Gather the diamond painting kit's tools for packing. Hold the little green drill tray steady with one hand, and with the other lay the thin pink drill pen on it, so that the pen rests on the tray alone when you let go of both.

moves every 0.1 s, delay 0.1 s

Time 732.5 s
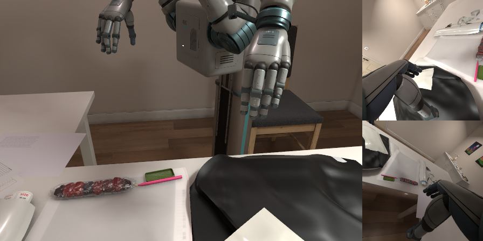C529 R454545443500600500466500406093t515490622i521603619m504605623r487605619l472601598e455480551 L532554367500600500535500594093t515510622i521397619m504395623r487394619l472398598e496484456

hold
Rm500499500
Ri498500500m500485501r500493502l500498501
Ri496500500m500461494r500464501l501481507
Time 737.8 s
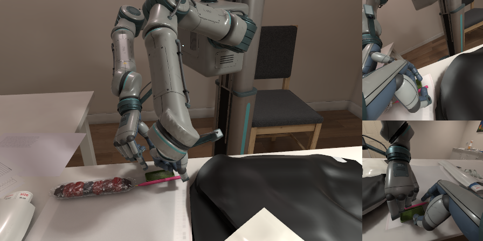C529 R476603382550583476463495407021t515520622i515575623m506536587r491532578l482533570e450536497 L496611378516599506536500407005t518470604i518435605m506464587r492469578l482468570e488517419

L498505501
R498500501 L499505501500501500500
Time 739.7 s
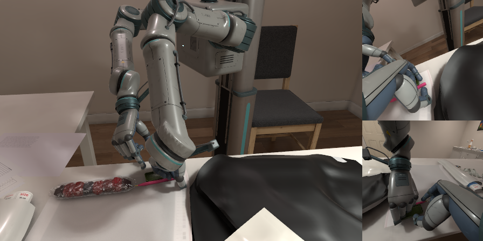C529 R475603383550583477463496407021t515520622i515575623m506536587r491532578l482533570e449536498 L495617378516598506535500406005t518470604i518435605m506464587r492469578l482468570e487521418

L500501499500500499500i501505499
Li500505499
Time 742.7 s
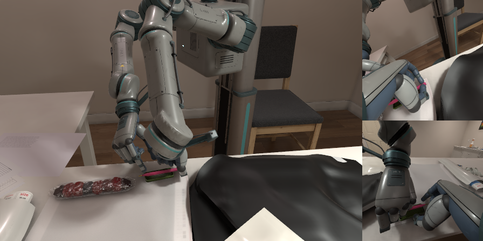C529 R476607382551583477464497407021t515520622i515575623m506536587r491532578l482533570e450543497 L497613384519598505527500404000t518462604i520446603m507467574r492471566l483469559e485517423

R505508496
R503505498
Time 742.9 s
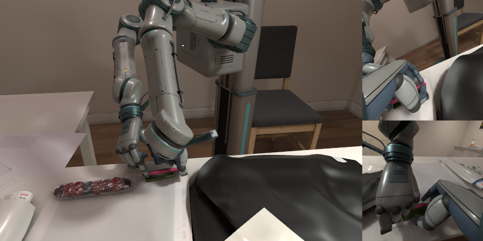C529 R478609381551583477464497407021t515520622i515575623m506536587r491532578l482533570e452544496 L497613384519598505527500404000t518462604i520446603m507467574r492471566l483469559e485517423

hold
hold
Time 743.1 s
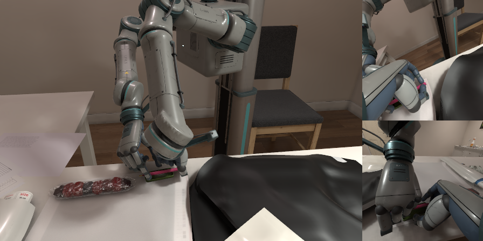C529 R478610380551583477464497407021t515520622i515575623m506536587r491532578l482533570e452545496 L497613384519598506527500404000t518462604i520446603m507467574r492471566l483469559e485517423

hold
R500501500
R500502500
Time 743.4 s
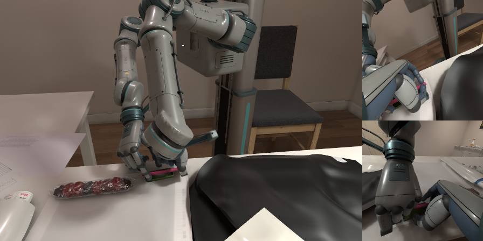C529 R478610380551583477464496407021t515520622i515575623m506536587r491532578l482533570e452545496 L497613384519598505527500404000t518462604i520446603m507467574r492471566l483469559e485517423

R500503500
R500503500
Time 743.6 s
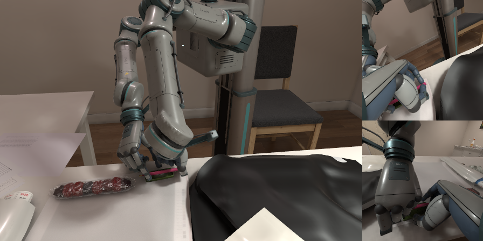C529 R478610380551583477464496407021t515520622i515575623m506536587r491532578l482533570e452545496 L497613384519598505527500404000t518462604i520446603m507467574r492471566l483469559e485517423

R500504500
R500505500
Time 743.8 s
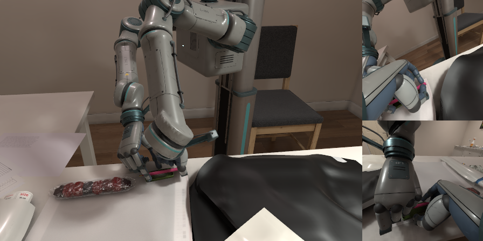C529 R478611380551583477464496407021t515520622i515575623m506536587r491532578l482533570e452546496 L497613384519598505527500404000t518462604i520446603m507467574r492471566l483469559e485517423

R500505500
R500506500
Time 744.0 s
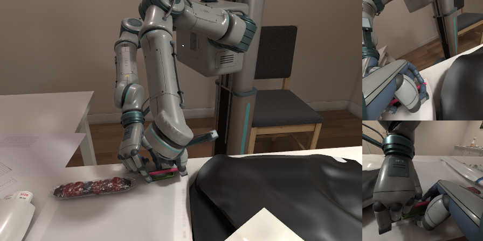C529 R478612380551583477464496407021t515520622i515576623m506536587r491532578l482533570e452547496 L497613384519598505527500404000t518462604i520446603m507467574r492471566l483469559e485517423

R500499500
Rt498500500
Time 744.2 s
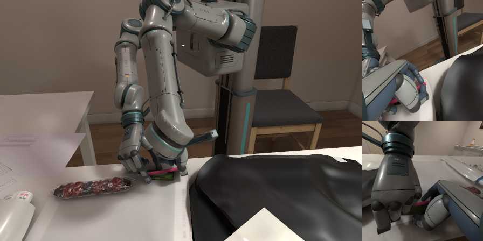C529 R478612381551583477464497407021t516520622i515575623m506536587r491532578l482533570e452547496 L497613384519598505527500404000t518462604i520446603m507467574r492471566l483469559e485517423

hold
hold
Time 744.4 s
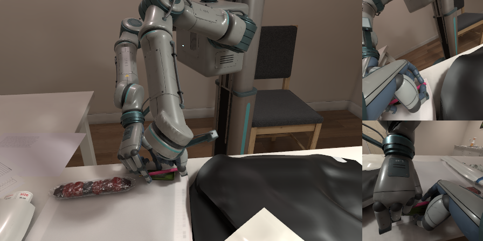C529 R479612380551583477464497407021t515520622i515575623m506536587r491532578l482533570e452546496 L497614384519598506527500404000t518462604i520446603m507467574r492471566l483469559e485517423

hold
hold
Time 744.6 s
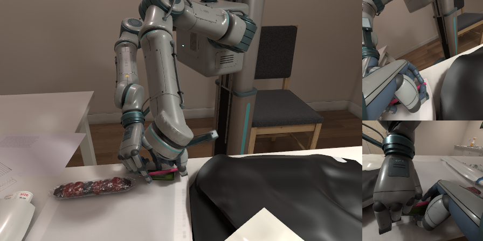C529 R479612380551583477464497407021t515520622i515575623m506536587r491532578l482533570e452546496 L497613384519598506527500404000t518462604i520446603m507467574r492471566l483469559e485517423

hold
R500501500
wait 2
R500499500501499500500 L501500499500502500500
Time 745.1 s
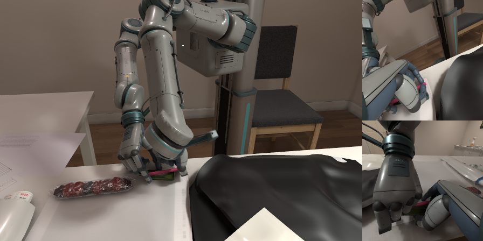C529 R479612380551583477464496407021t515520622i515575623m506536587r491532578l482533570e452546496 L497613384519598505527500404000t518462604i520446603m507467574r492471566l483469559e485517423

R499497500502499499500 L501500498500505500500
R499495500502500498500 L502500498500508501500
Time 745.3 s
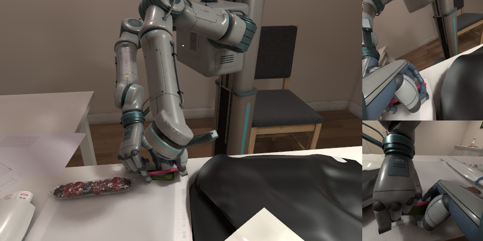C529 R478612380552583478465497406021t515520622i515575623m506536587r491532578l482533570e452547495 L498613384519598505525500403000t518462604i520446603m507467574r492471566l483469559e485517423

R498495500502500498500 L503500498500510501500
R498496501503500499500 L502500498500509501500e496504503
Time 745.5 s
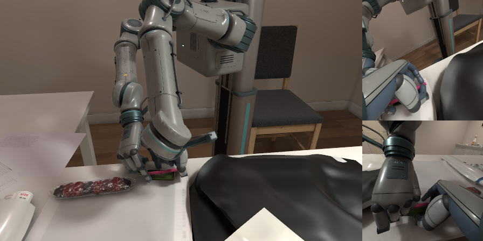C529 R478611380553582480465499406021t515520622i515575623m506536587r491532578l482533570e452547496 L498613383518598504519500402000t518462604i520446603m507467574r492471566l483469559e485517423

R498497501502500499500 L501500498500507501500e493507506
hold
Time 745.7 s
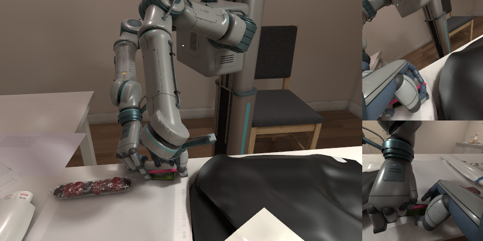C529 R478610381553582481465502406021t515520622i515575623m506536587r491532578l482533570e452547495 L498613383518598503512501401000t518462604i520446603m507467574r492471566l483469559e484518424

R499500500
hold
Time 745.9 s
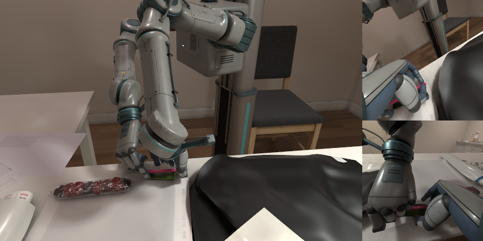C529 R477610381554582481465502406021t515520622i515575623m506536587r491532578l482533570e452547496 L498613382518598502511500401000t518462604i520446603m507467574r492471566l483469559e484519424

hold
Rt500505500i500493500 Lt501496498l500500502
hold
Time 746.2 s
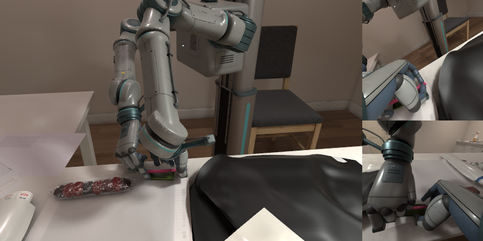C529 R478610381554582481465502406021t515520622i515575623m506536587r491532578l482533570e452547496 L498613382518598502511500401000t518462604i520446603m507467574r492471566l483469559e484519424

R499501500501500499500i500492500
Rt500504500
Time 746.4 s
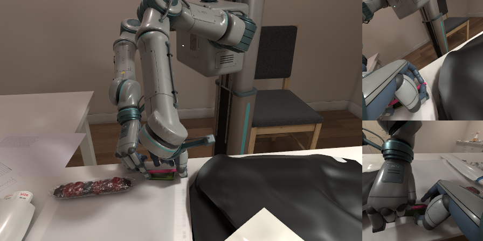C529 R477610381554582481465502406014t515524622i515570623m506536587r491532578l482533570e452547495 L498613382518598502511500401000t518462604i520446603m507467574r492471567l483469559e484519424

Rt500504500
Rt500501500i500497500
